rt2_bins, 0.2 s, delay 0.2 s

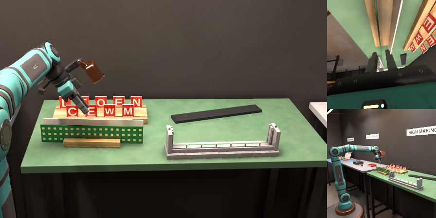R 506 -292 147, -9 -54 -83, 99 -17 0, 24. Base. Camera -909 -57 826, 85 -31 -43, -33 -94 3

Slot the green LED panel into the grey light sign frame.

0 127 126 120 128 128 127 200 128 128 128
